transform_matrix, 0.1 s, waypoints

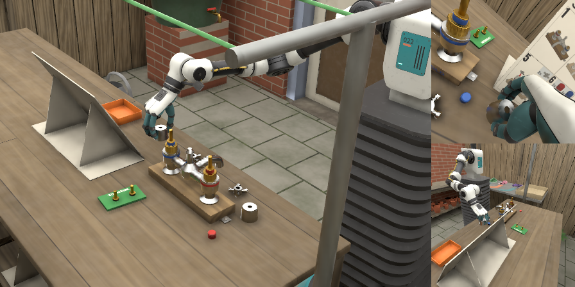R 483 -587 68, 0 1 -100, 99 -10 0, 39, tips 15 20 124, 24 73 125, 6 74 125, -10 42 56, -22 41 51. Base. Camera 1471 617 949, -62 -60 -51, -71 71 2
matrix: 0.103 0.995 -0.003 0.483 0.995 -0.103 0.007 -0.587 0.006 -0.004 -1.000 0.068; gripper: 0.039; thumb: 0.015 0.020 0.124; index: 0.024 0.073 0.125; middle: 0.006 0.074 0.125; ring: -0.010 0.042 0.056; little: -0.022 0.041 0.051
base: 0.000 0.000 0.000

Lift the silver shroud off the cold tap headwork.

matrix: 0.104 0.995 -0.002 0.481 0.995 -0.104 0.003 -0.591 0.003 -0.003 -1.000 0.027; gripper: 0.024; thumb: 0.016 0.038 0.120; index: 0.023 0.064 0.123; middle: 0.006 0.065 0.123; little: -0.021 0.041 0.051
base: 0.000 0.001 0.000
